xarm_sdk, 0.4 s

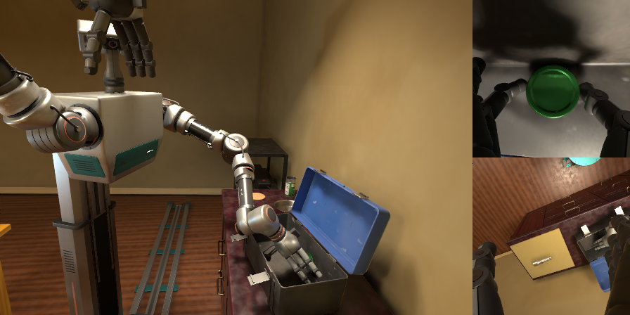R 330 -355 657, 0 0 -100, 0 100 0, 126, tips 0 -75 145, 23 74 147, 0 74 147, -23 74 147. L 735 24 48, 66 22 -72, -31 95 1, 58, tips 0 40 144, 23 -79 145, 0 -35 147, -23 -89 140. Base. Camera 669 -831 641, -21 94 -27, 97 23 4
right.set_servo_cartesian([329.5, -354.6, 657.1, 180.0, 0.0, 180.0])
right.set_gripper_position(850)
right.move_thumb(0.0, -75.3, 145.1)
right.move_index(23.0, 73.6, 146.7)
right.move_middle(0.0, 73.6, 146.7)
right.move_ring(-23.0, 73.6, 146.7)
left.set_servo_cartesian([734.7, 24.4, 48.4, 179.4, 43.8, -162.3])
left.set_gripper_position(389)
left.move_thumb(0.0, 40.4, 144.3)
left.move_index(23.0, -78.7, 144.6)
left.move_middle(0.0, -35.0, 146.5)
left.move_ring(-23.0, -88.7, 140.2)
base.move(0.0, 0.0, 0.0)

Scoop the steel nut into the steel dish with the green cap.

right.set_servo_cartesian([329.8, -354.4, 657.0, 180.0, 0.0, 180.0])
left.set_servo_cartesian([734.9, 26.9, 41.3, 179.5, 41.2, -162.2])
left.set_gripper_position(288)
left.move_thumb(0.0, 16.2, 138.7)
left.move_index(23.0, -78.4, 144.7)
left.move_middle(0.0, 0.2, 135.0)
left.move_ring(-23.0, -88.6, 140.5)
